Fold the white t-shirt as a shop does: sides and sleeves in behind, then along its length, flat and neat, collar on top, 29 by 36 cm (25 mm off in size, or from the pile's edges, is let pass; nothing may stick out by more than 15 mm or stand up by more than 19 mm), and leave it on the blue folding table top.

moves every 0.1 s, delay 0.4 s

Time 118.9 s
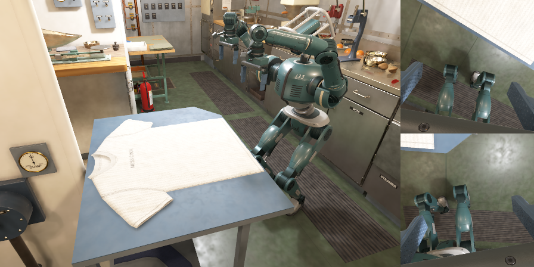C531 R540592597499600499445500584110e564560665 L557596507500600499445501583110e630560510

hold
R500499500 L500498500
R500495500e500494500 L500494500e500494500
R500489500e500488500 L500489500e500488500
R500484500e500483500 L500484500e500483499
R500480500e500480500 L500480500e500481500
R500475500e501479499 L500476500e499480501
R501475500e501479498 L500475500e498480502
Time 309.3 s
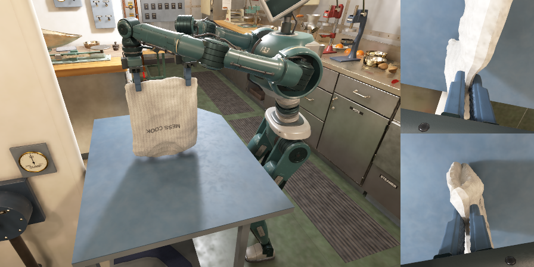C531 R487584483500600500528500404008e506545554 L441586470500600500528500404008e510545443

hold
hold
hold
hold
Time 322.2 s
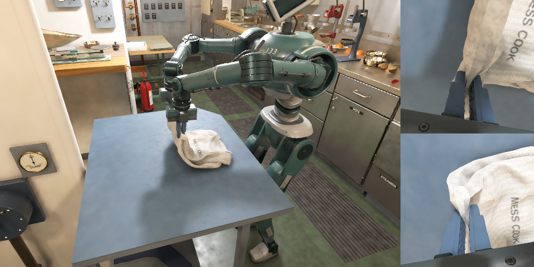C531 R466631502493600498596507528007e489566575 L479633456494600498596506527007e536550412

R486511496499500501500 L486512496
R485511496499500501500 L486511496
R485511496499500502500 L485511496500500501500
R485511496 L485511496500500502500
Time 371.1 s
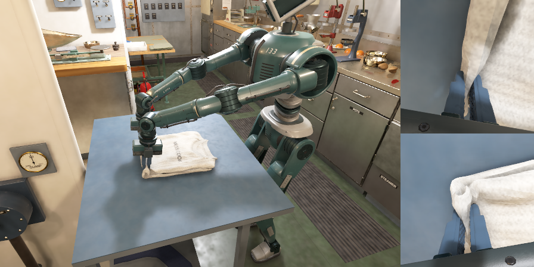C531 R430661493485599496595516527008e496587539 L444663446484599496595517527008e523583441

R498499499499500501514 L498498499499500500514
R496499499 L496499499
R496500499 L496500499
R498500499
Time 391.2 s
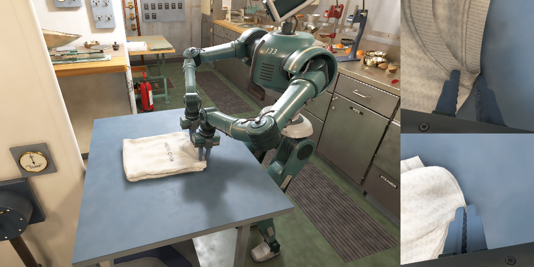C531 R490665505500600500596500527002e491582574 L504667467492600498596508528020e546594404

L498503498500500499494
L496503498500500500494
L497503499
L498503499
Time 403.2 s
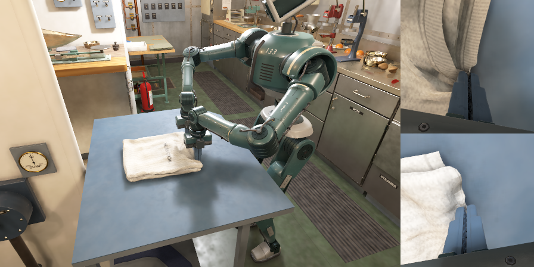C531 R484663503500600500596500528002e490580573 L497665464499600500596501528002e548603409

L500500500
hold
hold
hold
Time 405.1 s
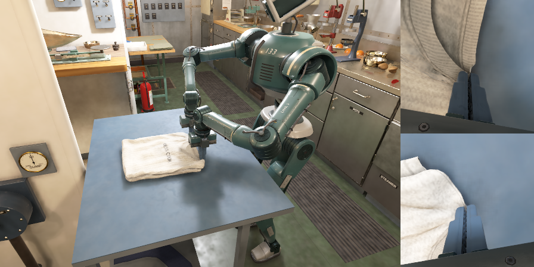C531 R490663505501600500596499528002e490580575 L503664466501600501596499528002e550604407

R489500497 L491500498
R489501498 L490501498
R489501498 L491500497
R490500497 L491500497
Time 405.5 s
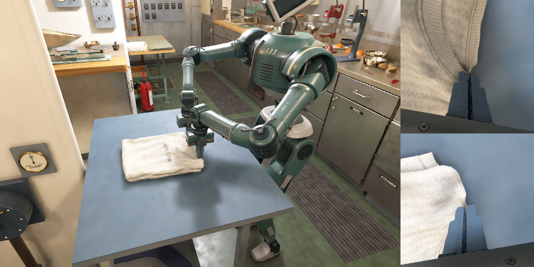C531 R486662504501600500596499528002e490580573 L499662465501600501596499528002e548603408

R490500497 L491500498
R491501497 L492500498
R492501498 L493500498
R494500499 L495501498
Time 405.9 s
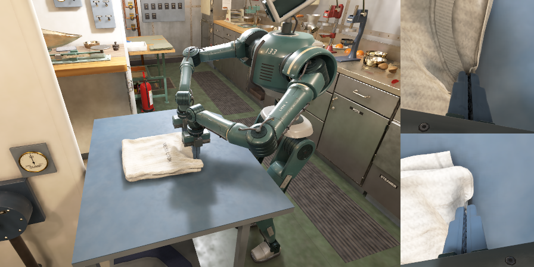C531 R481662503501600500596499528002e490580571 L495662464501600501596499528002e547602409

R495500499 L497501499
hold
hold
L500500500
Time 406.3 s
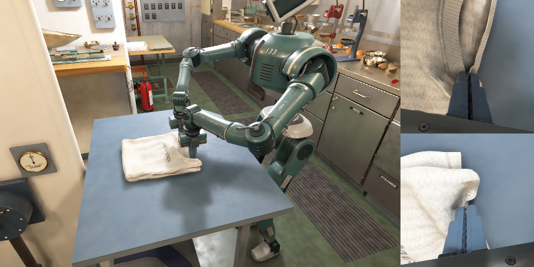C531 R477662501501600500596499528002e490581570 L492663463501600501596499528002e545602410

hold
hold
hold
hold
hold
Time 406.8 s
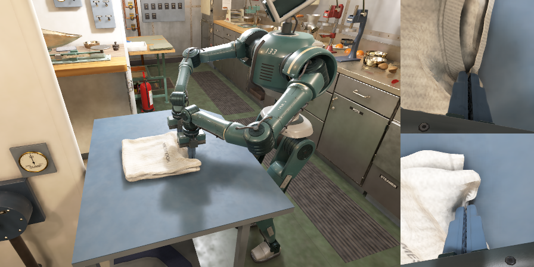C531 R476662501501600500596499528002e490581570 L491663463500600501596499528002e545602410

R502501500 L501501500
R504501501 L502501501
R506502502500501501500 L504502501
R507502502 L506503501
R509501502 L507503502
R511501503 L507502502499500500500
R511502503 L508502502
R511502503 L509502503
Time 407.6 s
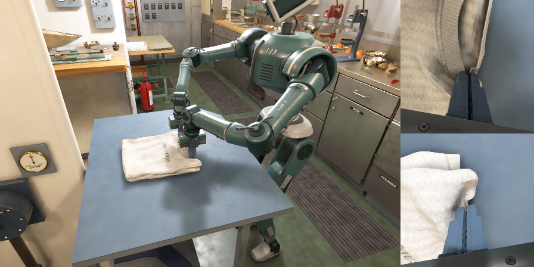C531 R478663502500600500596500527002e490581571 L493663463500600501596499528002e546602410

R512501503e500498502 L509502503
R512501503e500498502 L509502502
R511501503e500498503 L509502502
R511501503 L509502502
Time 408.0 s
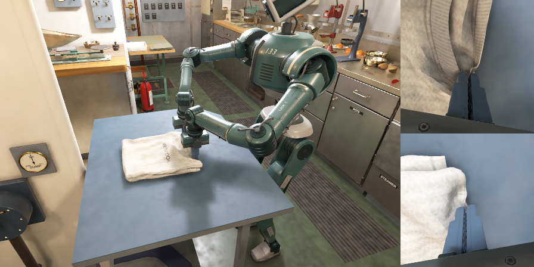C531 R483664503500600500596500527002e490581573 L496664464500600500596500528002e547603409

R510501503 L508501502
R509501503 L507501502
R506501502 L506501502
R504501501 L504500501
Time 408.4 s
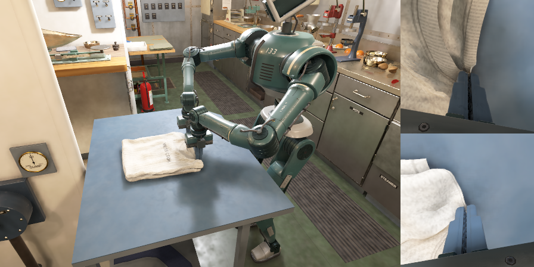C531 R488664504500600500596500527002e490580574 L500665465500600500596500528002e549604408

R503500501 L502500500
hold
hold
hold
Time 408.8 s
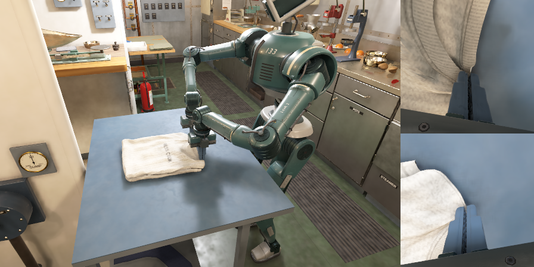C531 R491664505500600500596500527002e490580574 L503665466500600500596500528002e550605407

R502500500500500500512 L502500501500500500512
R505499501500500500522 L504500502500500501522
R505499502 L505500501
R504499501500500500518 L504499501500500500520
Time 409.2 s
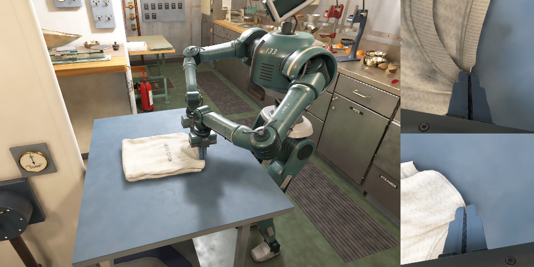C531 R492664505500600500596500527002e490580575 L503665466500600500596500528002e550605407

R505499501 L505499501
R506498502500499500509 L505499502500500500510
R505497502 L505498502
R504496501500500500508 L504495501500500500508
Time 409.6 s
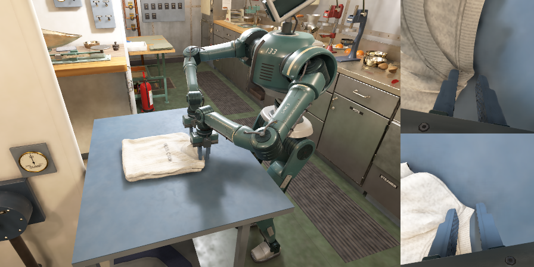C531 R494664506500600500596500527033e490580575 L505665467500600500596500528032e551605407

R503491500 L502490500e498493497
R501485500500500500508 L500485500500500500507
R496478499 L498478500
R494475498 L494475499
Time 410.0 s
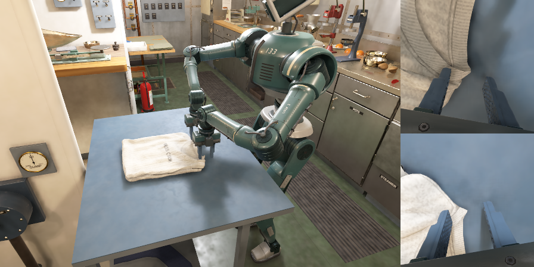C531 R496662507500600500596500528050e490579576 L508664467500600500596500528051e552605406

R495483498 L495483499
R498495500
hold
hold
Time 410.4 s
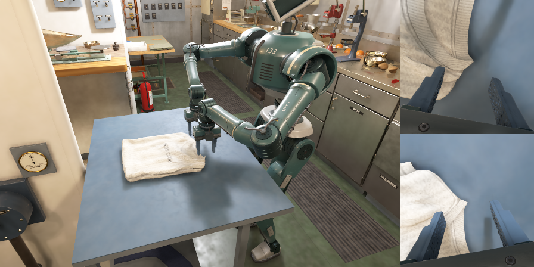C531 R495653506500600500596500528058e490575577 L506655467500600500596500528058e549601405

R495497500500500500512 L496497498500500500512
R488492500 L490493495
R481488501 L484488492
R476485501 L479484490
R470483500500501500500 L473483489501500500500
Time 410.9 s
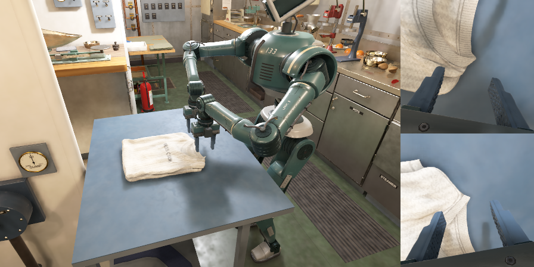C531 R494652506500600500596500528058e490574578 L506653467500600500596500528059e549600405

R466484498 L469484487
R465490497 L468490486
R464495496 L467495487
R464499494500500500500 L466499488500501500500
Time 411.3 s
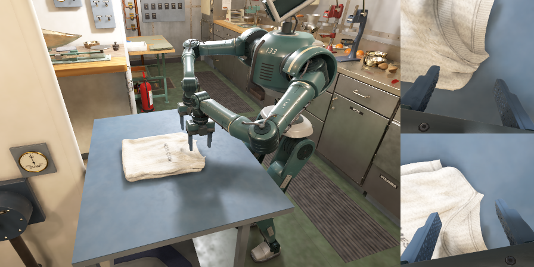C531 R485646506500600500596500528070e490570578 L498647463500600500596500528070e546596406

R464501494 L466500488
R464501493 L466500488500500500500
R464500492 L465500489
R463501492 L465501490
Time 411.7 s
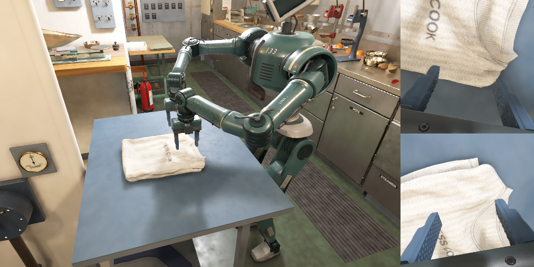C531 R469642505500600500596500527070e489570574 L483644457500600500596500528070e540592410

R462502491 L464502491
R464502490 L465502492
R466501490 L468502493
R471502492 L473502494
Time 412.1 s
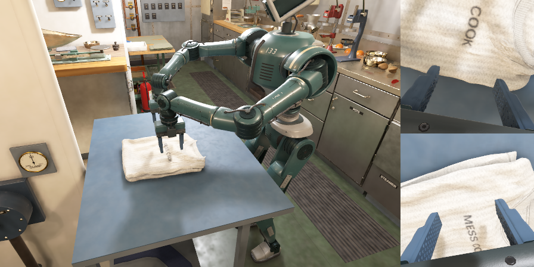C531 R453642501500600500596499527070e489572563 L467644451501600501596499527070e533589418

R479502493 L478503496500500500500
R487501496 L483502497
R494500498 L491501498
hold
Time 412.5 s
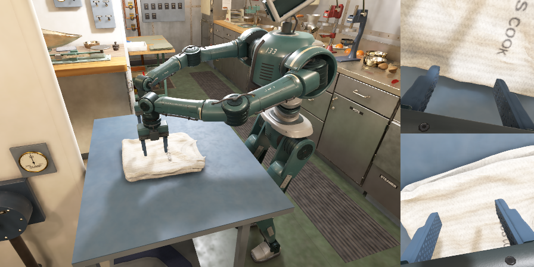C531 R438643497501600500596499527070e492576545 L453644448501600500596499527070e525584433

hold
L499501500
hold
hold
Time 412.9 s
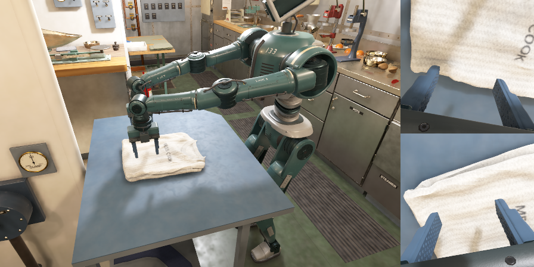C531 R433643495501600500596500527070e497577534 L447645446501600501596499527070e521579447

R496500499499500502482 L496500499500500502483
R492500497499500504500 L492500498499500504500e502502491
R487501496498500507500 L489500497498500507500e502506483
R484502493497500509500 L486502496497499509500
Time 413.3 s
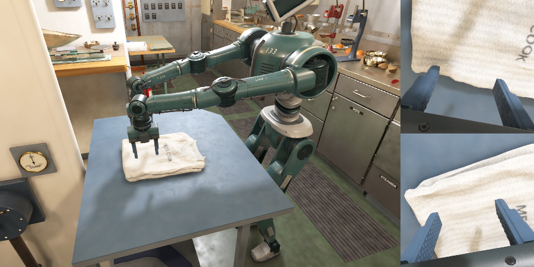C531 R433643495500600500596500527070e497577534 L447645446500600500596500527070e521579448

R481503493497500511500 L482503496497499511500
R481504492497500513500 L481504496496500513500
R481506494497500513500 L482505495496500514500
R482507494496500513500 L483505496497500513500
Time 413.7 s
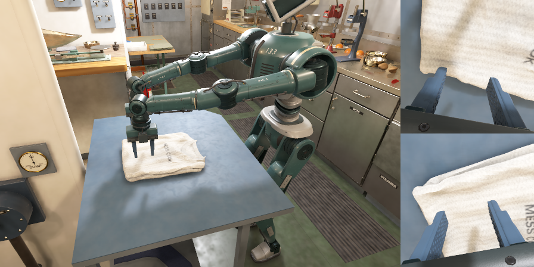C531 R429643494492600497596508527052e497578534 L443645445492600498596508527053e522581444

R484507494496500513500 L485506496497500513500
R486508496496500513500 L486507496496499513500
R488509496496500513500 L488508496496499513500
R490510496497500513500 L490509498496500513500
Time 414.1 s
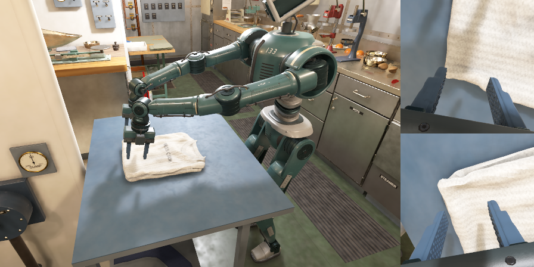C531 R421646491474596493593527526052e495579538 L435647443473596492592528526053e524584438

R493512497498500510500 L493512498497500510500
R495514498498499506500 L495514499499500507500
R496516500499500504500 L496517498499500504500
R498518500499500503500 L497518498499500502500
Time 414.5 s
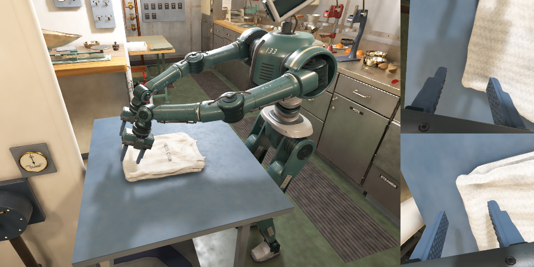C531 R414649488455588487585547524052e493581544 L429651442455588487585547525053e527589432

R499515499 L499515500
R499510500500500501500 L500510501500500501500
R500505500 L500505500500500501500
hold
